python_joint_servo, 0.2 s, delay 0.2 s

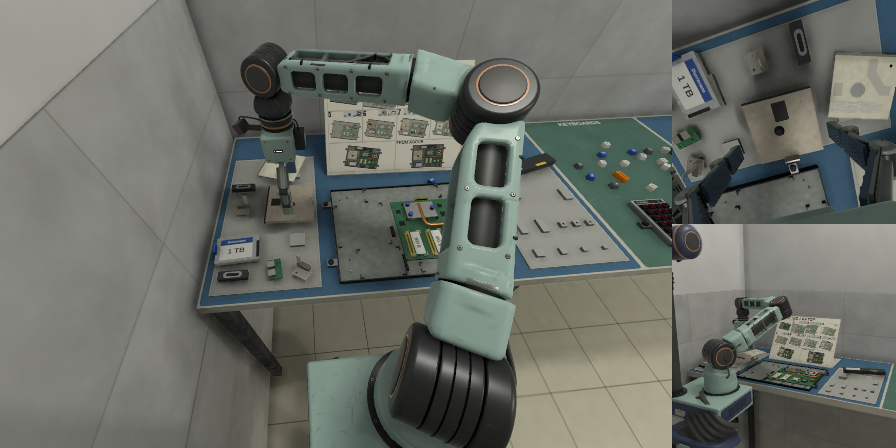R joints 28 65 90 97 -65 88 -19, 488 189 914, -1 -1 -100, 100 -5 -1, 131. Torso joints 269. Base. Head -6 52. Camera -6 128 1398, 61 -6 -79, -10 -99 0
arm.servo_j([0.488, 1.133, 1.574, 1.696, -1.133, 1.534, -0.327])
arm.gripper.move(0.131)
torso.move(0.269)
base.move(0.000, 0.000, 0.000)
head.move(-0.104, 0.908)

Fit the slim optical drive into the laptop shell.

arm.servo_j([0.477, 1.147, 1.557, 1.702, -1.146, 1.509, -0.309])
